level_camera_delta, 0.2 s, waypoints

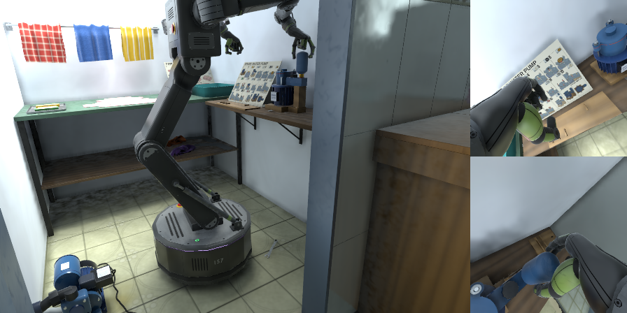R 338 -20 1505, 2 100 0, 83 -2 -55, 69, tips 15 5 125, 23 90 126, 6 88 125, -10 40 60, -22 41 54. L -5 -37 1764, 0 100 0, -86 0 -51, 20, tips 17 -23 106, 17 -71 107, 6 -44 74, -9 -40 66, -22 -39 60. Base. Camera 1027, -1 32 95, 100 3 0

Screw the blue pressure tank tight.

R502502501499446501499t499500500i500500500m500501500r500500502l501499503 L500500501500500500499t500500500i500500501m500500500r500500500l500500500 B500500500
